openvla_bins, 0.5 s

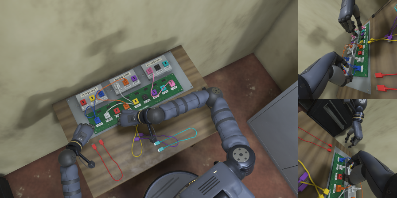R -112 107 1381, -21 5 98, -97 11 -22, 14, tips 15 27 124, 15 67 125, 7 44 75, -10 41 66, -22 39 60. L -285 157 1383, -7 -3 100, -51 86 -1, 14, tips 15 -27 124, 15 -67 126, 7 -43 74, -10 -40 66, -21 -40 59. Base. Camera 1489, 3 -35 -94

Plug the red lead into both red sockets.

130 139 125 181 105 97 35 128 128 128 128 128 128 128 128 128 128 128 128 128 128 128 132 149 128 157 82 176 37 128 128 128 128 128 128 128 128 128 128 128 128 128 128 128 128 128 128
